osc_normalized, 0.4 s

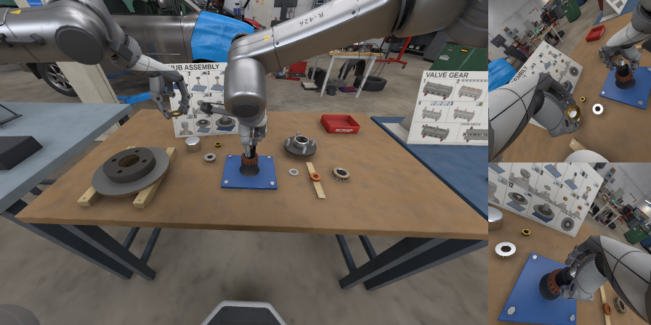R 549 0 107, 0 0 -100, 97 -26 0, 45, tips 14 20 134, 25 82 136, 7 82 135, -11 44 71. L 577 214 210, 0 0 -100, -82 57 0, 29, tips 14 -25 134, 26 -71 136, 7 -70 135, -11 -47 60. Base. Camera 138 4 414, 74 2 -67, 3 -100 0

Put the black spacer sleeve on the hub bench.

[0.000, 0.000, 0.000, 0.000, 0.000, 0.000, 0.31, 0.007, 0.032, 0.000, 0.000, -0.033, 0.000, 0.000, -0.037, 0.000, 0.000, 0.000, 0.000, 0.000, 0.000, 0.000, 0.000, 0.000, 0.000, 0.72, 0.000, 0.000, 0.000, 0.000, 0.000, 0.000, 0.000, 0.000, 0.000, 0.000, 0.000, 0.000, 0.000, 0.000, 0.000]
